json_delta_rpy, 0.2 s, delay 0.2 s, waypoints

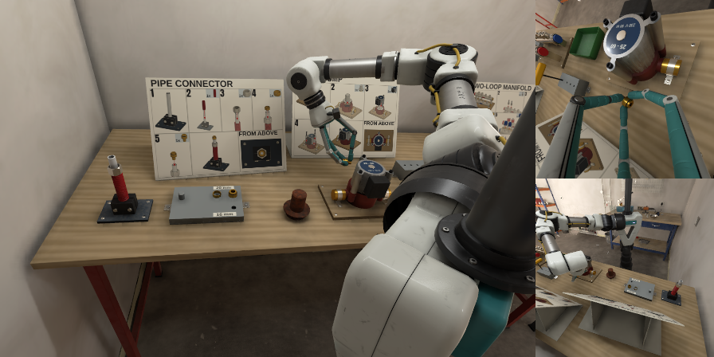R 360 -478 88, -57 -27 -78, 60 51 -62, 15, tips 0 -9 198, 14 6 199, -17 7 199. Camera 52 263 547, 52 -61 -60, -72 -69 9

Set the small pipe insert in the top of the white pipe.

{"arm": {"position": {"x": 39.6, "y": 75.4, "z": 66.8}, "rotation": {"roll": 13.3, "pitch": -1.6, "yaw": 2.8}, "grip": 0.00, "thumb": {"thumb_x": 0.0, "thumb_y": 0.4, "thumb_z": -0.4}, "index": {"index_x": -7.2, "index_y": -1.5, "index_z": -1.9}, "middle": {"middle_x": 7.0, "middle_y": -1.4, "middle_z": -1.8}}}
